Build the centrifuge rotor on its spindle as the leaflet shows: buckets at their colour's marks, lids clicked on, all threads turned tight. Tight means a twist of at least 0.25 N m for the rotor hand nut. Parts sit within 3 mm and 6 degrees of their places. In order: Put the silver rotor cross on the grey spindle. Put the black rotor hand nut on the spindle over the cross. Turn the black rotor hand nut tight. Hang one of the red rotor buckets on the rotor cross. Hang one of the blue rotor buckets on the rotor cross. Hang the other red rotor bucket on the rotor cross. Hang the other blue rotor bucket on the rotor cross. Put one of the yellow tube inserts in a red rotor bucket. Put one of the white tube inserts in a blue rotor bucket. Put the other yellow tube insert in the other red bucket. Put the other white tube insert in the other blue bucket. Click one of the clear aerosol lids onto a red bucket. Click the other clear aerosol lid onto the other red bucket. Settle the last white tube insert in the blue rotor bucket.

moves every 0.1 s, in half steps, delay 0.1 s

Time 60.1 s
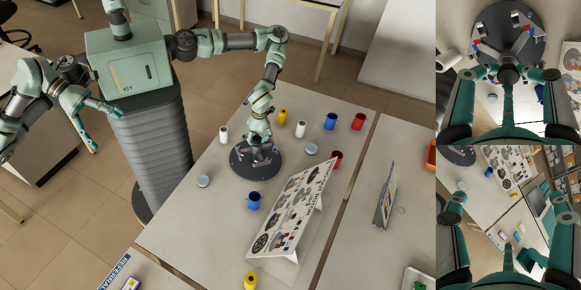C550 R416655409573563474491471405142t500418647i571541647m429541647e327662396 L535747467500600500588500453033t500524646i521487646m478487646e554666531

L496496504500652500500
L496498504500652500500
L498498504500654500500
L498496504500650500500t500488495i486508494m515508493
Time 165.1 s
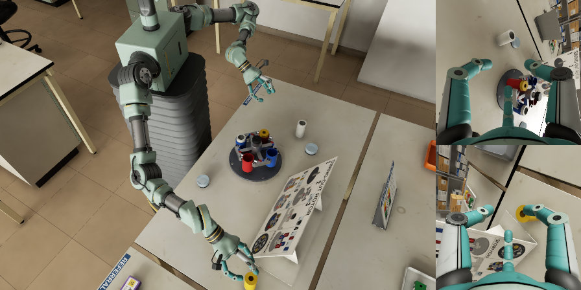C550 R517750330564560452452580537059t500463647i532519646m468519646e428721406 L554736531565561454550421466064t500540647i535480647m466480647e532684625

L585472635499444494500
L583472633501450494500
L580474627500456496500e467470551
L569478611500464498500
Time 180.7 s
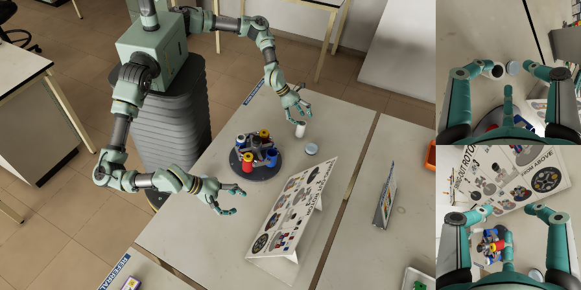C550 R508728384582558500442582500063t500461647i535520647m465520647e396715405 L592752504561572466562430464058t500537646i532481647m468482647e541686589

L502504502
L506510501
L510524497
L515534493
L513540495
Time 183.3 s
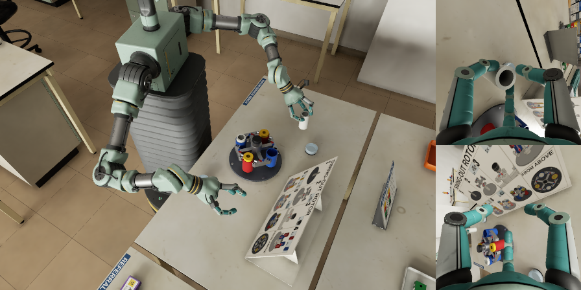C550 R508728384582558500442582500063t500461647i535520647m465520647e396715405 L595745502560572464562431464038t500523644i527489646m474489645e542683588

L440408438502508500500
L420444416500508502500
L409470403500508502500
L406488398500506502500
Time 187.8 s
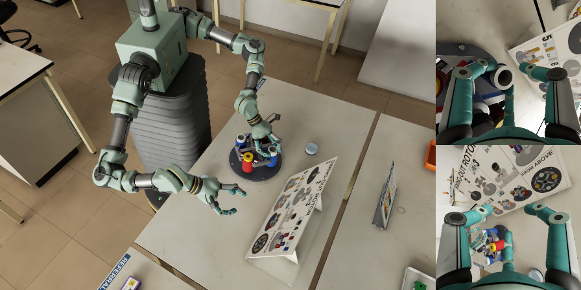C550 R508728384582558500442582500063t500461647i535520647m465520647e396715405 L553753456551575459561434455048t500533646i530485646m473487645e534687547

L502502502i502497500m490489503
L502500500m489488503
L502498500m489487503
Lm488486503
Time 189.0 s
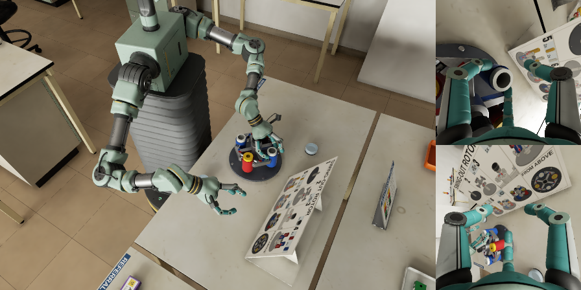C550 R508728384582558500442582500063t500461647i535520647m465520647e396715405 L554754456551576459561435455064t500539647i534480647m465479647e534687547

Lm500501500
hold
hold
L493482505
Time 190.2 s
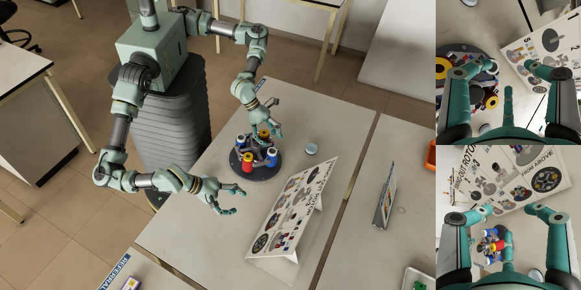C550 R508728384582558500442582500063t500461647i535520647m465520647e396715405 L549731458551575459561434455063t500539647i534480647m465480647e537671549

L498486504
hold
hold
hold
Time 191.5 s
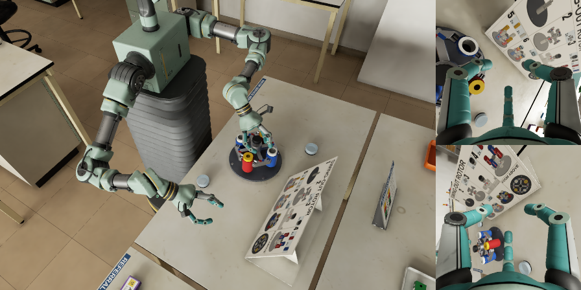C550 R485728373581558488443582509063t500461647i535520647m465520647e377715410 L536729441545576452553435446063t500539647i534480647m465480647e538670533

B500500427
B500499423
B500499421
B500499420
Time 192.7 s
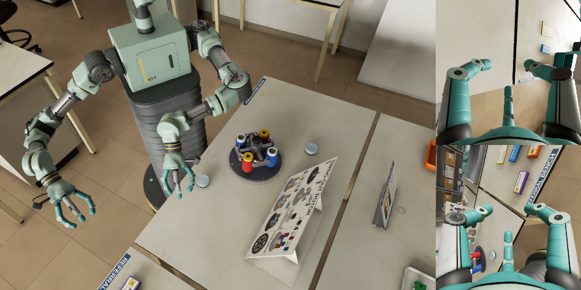C550 R373728370556557441460582542063t500461647i535520647m465520647e310715466 L455729393506576435510435425063t500539647i534480647m465480647e513670464

B500500467
B500500477
B500500488
hold
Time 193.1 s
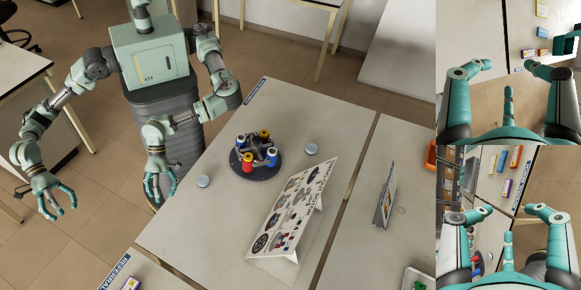C550 R356728376550558435465582546063t500461647i535520647m465520647e304715478 L440729390499576435502435424063t500539647i534480647m465480647e505670455

hold
hold
hold
hold
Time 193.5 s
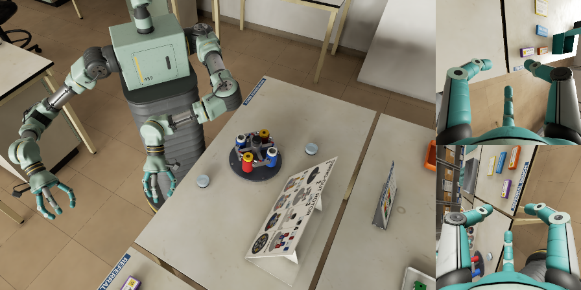C550 R356728376549558435465582546063t500461647i535520647m465520647e303715478 L440729390499576435501435424063t500539647i534480647m465480647e504670455

L509504513502498502500t500504500i503498500m497498500
L520514526506496503500t500506500i505498500m496497500
L539534552515490508500i504498500
L553552574525484513500
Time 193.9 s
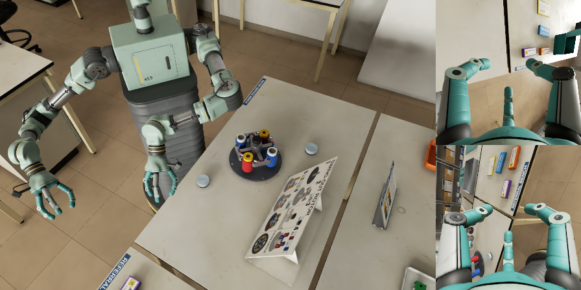C550 R355728376550558435465582546063t500461647i535520647m465520647e303715478 L441730392499577436503436423070t500543647i537478647m463478647e505670455

L565566591537476516500
L571570597544470518500m499500500
L572574600553464517500
L572574600555460515500
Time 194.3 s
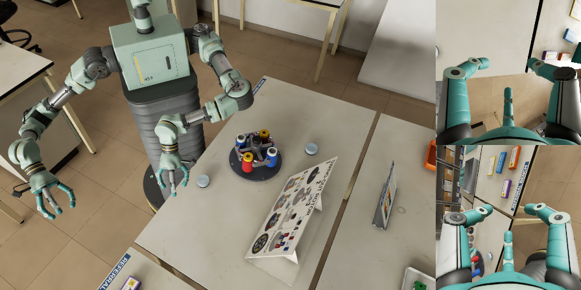C550 R356728376550558435465582546063t500461647i535520647m465520647e303715478 L452742407499588453519454413073t500545647i538478646m462478647e515673459

L572574600555460514500
L572574600553460511500
L572572600548464507500
L569570593542468504500
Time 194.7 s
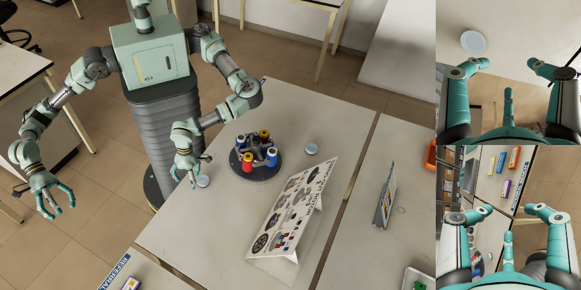C550 R355728376550558435465582546063t500461647i535520647m465520647e303715478 L464755423500598482542484411073t500545647i538478646m461478647e524676463

L555568576530476501500
L539564556520484500500
L523550532
L512534517
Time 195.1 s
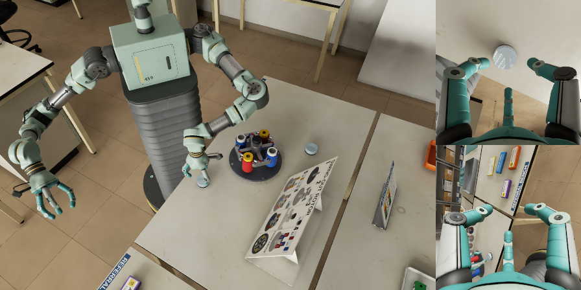C550 R356728377549558435465582546063t500461647i535520647m465520647e303715478 L472767436500600499554499416073t500545647i538478646m461478647e530682468

L505518507
hold
hold
hold
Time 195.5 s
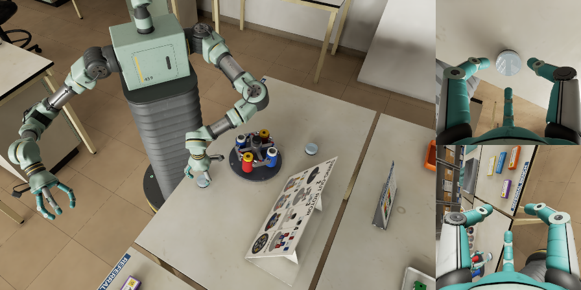C550 R355728376549558435465582546063t500461647i535520647m465520647e303715478 L473770437500600500554500416073t500545647i538478646m461478647e531685469

hold
L502504502
L502512502
L502526502
L504536502
L504542502
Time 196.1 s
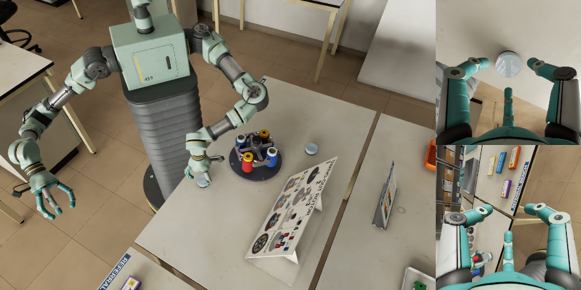C550 R355728376549558435465582546063t500461647i535520647m465520647e303715478 L474772437500600500554500416073t500545647i538478646m461478647e530687469

L504540504
L502530504
L502520504
hold
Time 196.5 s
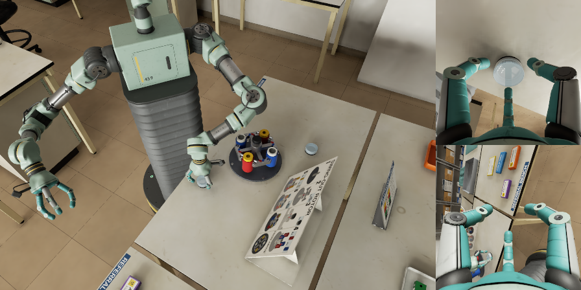C550 R355728376549558435465582546063t500461647i535520647m465520647e303715478 L474779437500600500554500416073t500545647i538478646m461478647e529692470

hold
hold
Lt500496500i496502500m504502500
Lt500488500i490506500m511506500
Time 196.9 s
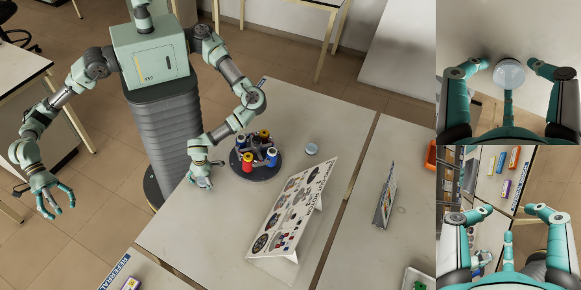C550 R355728376549558435465582546063t500461647i535520647m465520647e303715478 L474780437500600500554500416073t500545647i538478646m461478647e529693470

Lt500488500i490506500
Lt500488500i490506500m511506500
Lt500495498i494503498m506504498
L500498502t500483493i478512490m522513489
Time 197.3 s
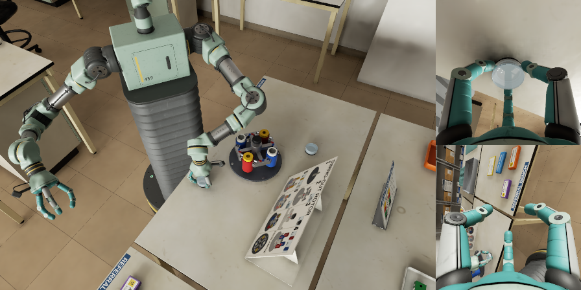C550 R355728376549558435465582546063t500461647i535520647m465520647e303715478 L474780437500600500554500416052t500533647i530483647m470483647e529693470

Lt500470486i464521478m537522477
Lt500465482i459524471m542524470
hold
hold
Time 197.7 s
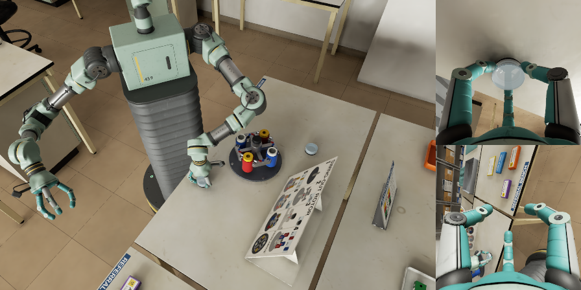C550 R355728376549558435465582546063t500461647i535520647m465520647e303715478 L474780437500600500554500416048t500532646i527484645m472484646e529693470

L502484502i460524472
L502466502
L502434502500494500500
L502406502500490500500
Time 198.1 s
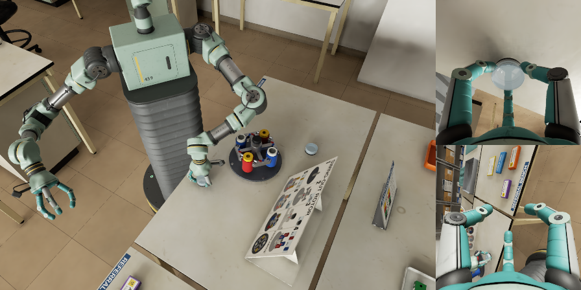C550 R355728376549558435465582546063t500461647i535520647m465520647e303715478 L474778437500600500555500416048t500531645i527483645m472484646e530692470

L502382502500482500500
L506372505502476500500
L523374510502472500500
L545386515500468500500
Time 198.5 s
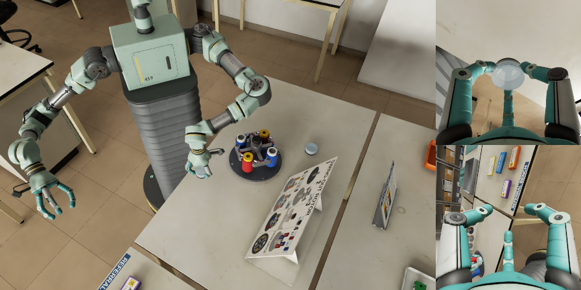C550 R355728376550558435465582546063t500461647i535520647m465520647e303715478 L474759437500600500563500422048t500531645i527483645m472484646e532679469

L576416524500466500500
L602446530500464500500
L619474536502464500500
L625488539500464500500
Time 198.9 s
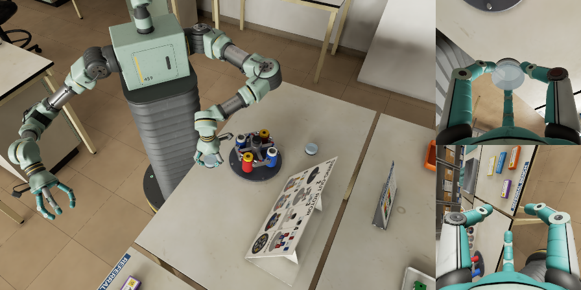C550 R355728376550558435465582546063t500461647i535520647m465520647e303715478 L487746440500600500577500436048t500531645i527483645m472484646e541666476

L627496539500464500500
L625498539500466500500
L623498536500470500500
L617498534500476500500
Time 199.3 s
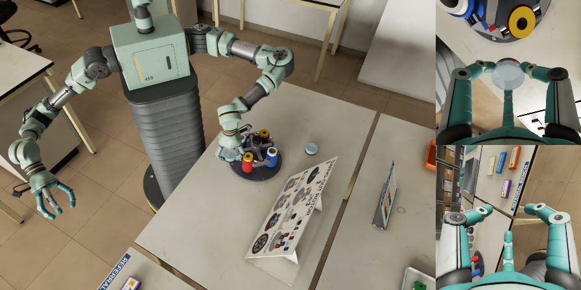C550 R356728376550558435465582546063t500461647i535520647m465520647e303715478 L508745446500600500588500453048t500531645i527484645m472484646e554664491

L598504530500482500500
L574510523500488500500
L545514515
L521516508500496498500
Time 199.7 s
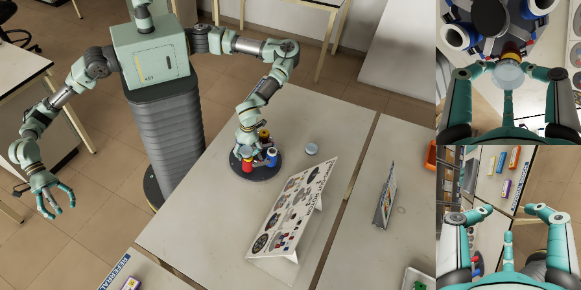C550 R356727377549558435465582546063t500461647i535520647m465520647e303715478 L523747450500600500593500462048t500531645i527484645m472484646e562666504

hold
hold
L500500502
hold
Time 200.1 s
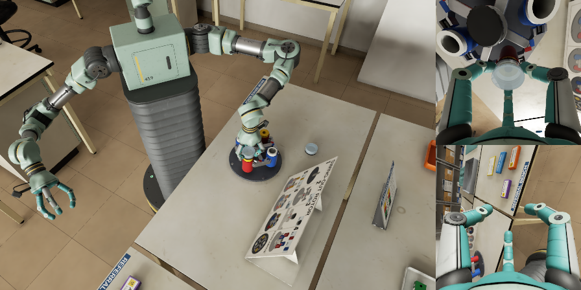C550 R355728376549558435465582546063t500461647i535520647m465520647e303715478 L525748450500600500593500463048t500531645i527483645m472484646e563667506

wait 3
L500498502
hold
hold
L500502502498500498500
L498506504493500491500
L495510506489500485500
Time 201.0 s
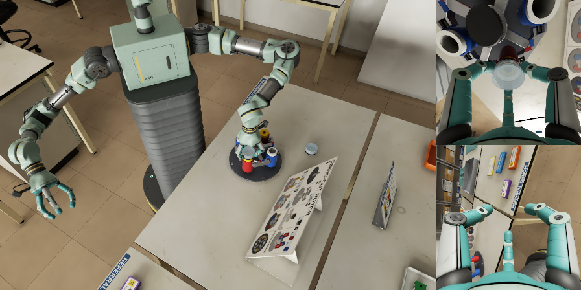C550 R356728376549558435465582546063t500461647i535520647m465520647e303715478 L525749450501600500593499463048t500531645i527483645m472484646e563667505

L495510506488500481500
L495512506488500481500
L496510504490500483500i461525472m542523471
L498508502493500489500
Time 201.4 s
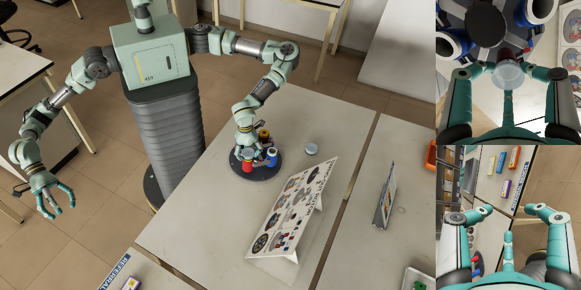C550 R355728377549558435465582546063t500461647i535520647m465520647e303715478 L524751451512599492592486464048t500531645i528484645m472484646e562668504

L502506500
L504504500498500500500
L506502501502500504500
L506502501505500509500
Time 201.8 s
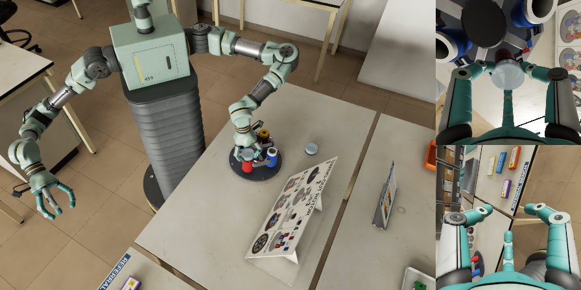C550 R355728376549558435465582546063t500461647i535520647m465520647e303715478 L524752450515599491592483464048t500531645i528484645m472483646e562669503

L506502501509500515500
L506502499512500519500
L506504499514500523500
L506504497517500528500
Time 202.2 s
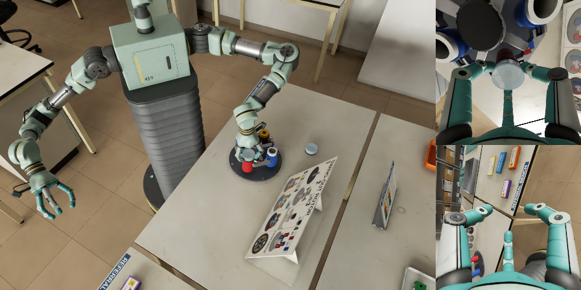C550 R355728376549558435465582546063t500461647i535520647m465520647e303715478 L525753450506600496593493463048t500531645i528484645m472483646e562669504

L506504499517500532500
L504500500514500525500
hold
L498498504502500504500
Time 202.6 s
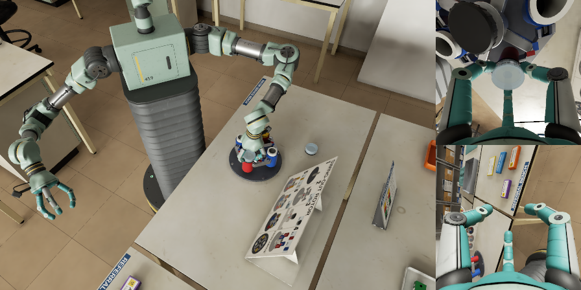C550 R356728376549558435465582546063t500461647i535520647m465520647e303715478 L525754450491599506592511464048t500531645i528484645m472483646e563671505

L495498506498500498500
L495500506495500491500
L495502506493500489500
L495504506491500485500
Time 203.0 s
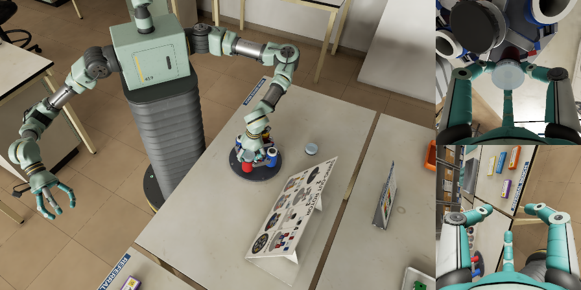C550 R356728376549558435465582546063t500461647i535520647m465520647e303715478 L525754450492600505593509463048t500531645i528484645m472483646e563671505

L498506504491500485500
L498504502493500489500
hold
hold
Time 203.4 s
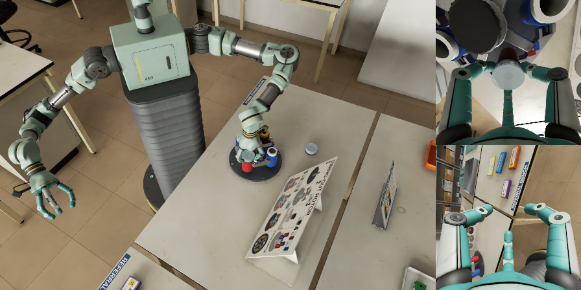C550 R355728377549558435465582546063t500461647i535520647m465520647e303715478 L525755450500600500593500463048t500531645i528484645m473483646e562671505

Li459524472m541524471
hold
hold
L502498502
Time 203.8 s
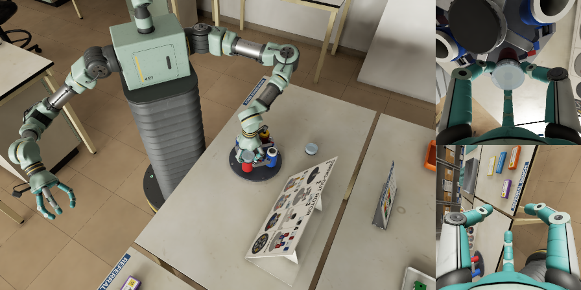C550 R355728376549558435465582546063t500461647i535520647m465520647e303715478 L525755450500600500593500463048t500531645i528484645m472483646e562671505

L504500502
L504502502
L504506502
L502510502
L502514502
L502516502
L504518502
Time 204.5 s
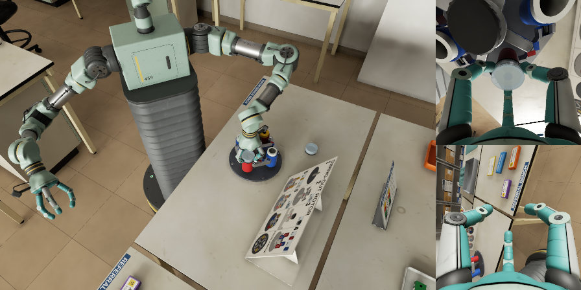C550 R355727377550557435465582546063t500461647i535520647m465520647e303715478 L525756450500600500593500463048t500531645i528484645m472483646e562671505

hold
hold
hold
L504512502
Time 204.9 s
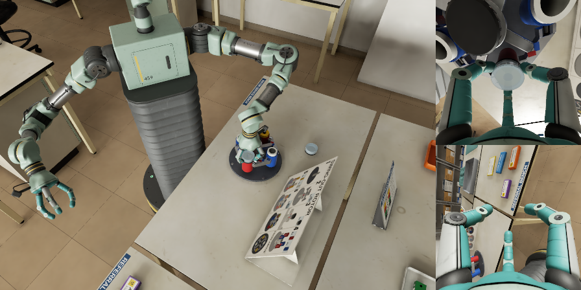C550 R355728377550557435465582546063t500461647i535520647m465520647e303715478 L525756450500600500593500463048t500531645i528483645m473483646e562672505

L504510502
L502506502
L502502502
L502498502
L502496502t500475489i467519482m533520481
Lt500491497i488507496m512507496
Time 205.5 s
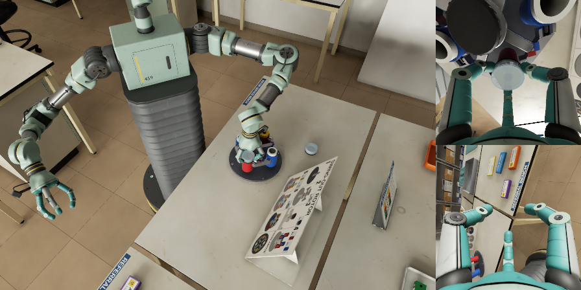C550 R355728376549558435465582546063t500461647i535520647m465520647e303715478 L525756450500600500593500463048t500531645i528483645m472483646e562671504

Lt500501500i500500501m500499500
Lt500502500i502499500m499499500
Lt500503500i502499500m498499500
L502498502t500503500i503499500m498498500
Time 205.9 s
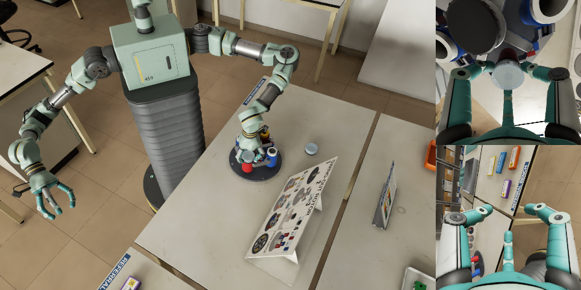C550 R355728376549558435465582546063t500461647i535520647m465520647e303715478 L525755450500600500593500463053t500533645i530482646m470482646e562671505

Lt500512501i511494500m489494500
Lt500512501
Li508496500
Lt500504500m496499500
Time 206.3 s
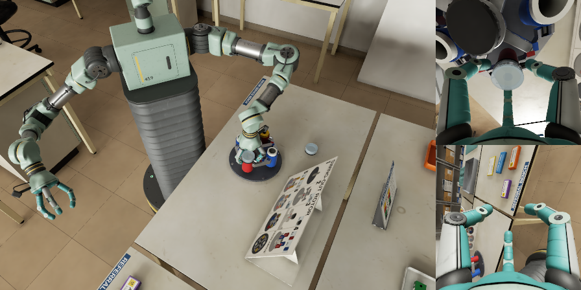C550 R356728376549558435465582546063t500461647i535520647m465520647e303715478 L525756450500600500593500463072t500544646i538478646m462477646e562671505

hold
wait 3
L500482502
L500462502
L502424504
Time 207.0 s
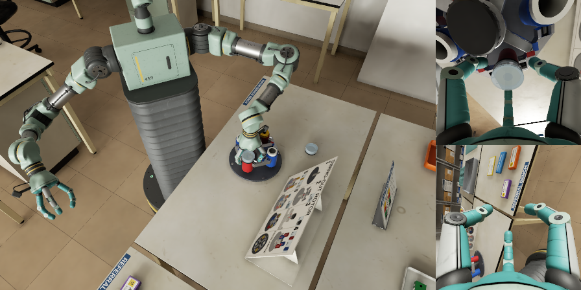C550 R356728376549558435465582546063t500461647i535520647m465520647e303715478 L525755450500600500593500463079t500547646i541476646m459476646e562671505

L511396507i499500500m501500500
L548396519500498500500t500494500i492504500m508504500
L589418535t500498500i498501500m502501500
L622452548500496500500t500492499i490506498m510506498e529480595
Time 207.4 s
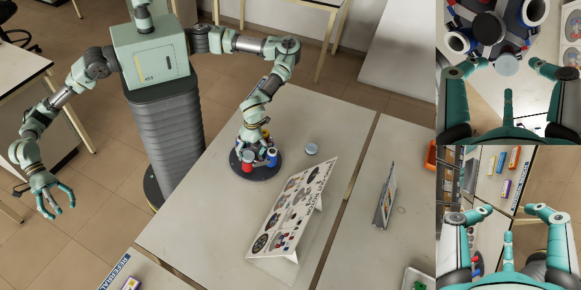C550 R355728376549558435465582546063t500461647i535520647m465520647e303715478 L527741451500600499593500463076t500546646i539477646m460477646e564663509

L639476554t500501500i502499500m498499500
L645492557500496500500
L647496557
L645498557500496500500
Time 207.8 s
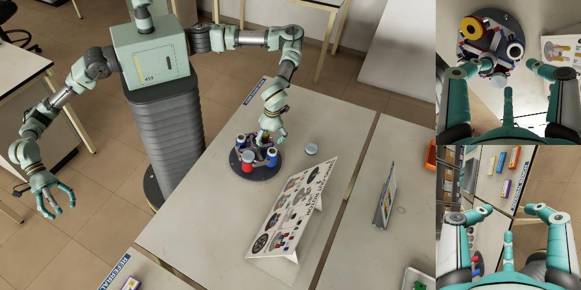C550 R356728377549558435465582546063t500461647i535520647m465520647e303715478 L548735458500600499594500465070t500544646i537479646m463479646e569662525

L645498557500496498500
L645498557500496498500
L645500557502496498500
L643510556e502510518
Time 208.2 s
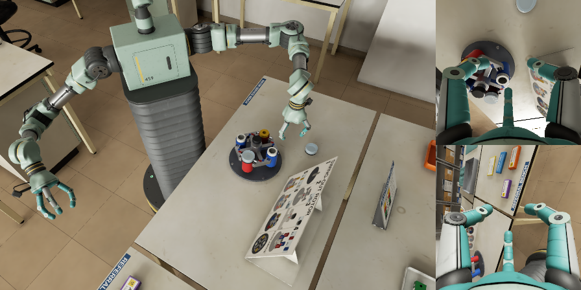C550 R356727377549558435465582546063t500461647i535520647m465520647e303715478 L573735467500600499594500467074t500545646i539477646m461477646e570665537

L637526554500496498500e501512506
L616560546e501518492
L591594537
L554620523500498498500
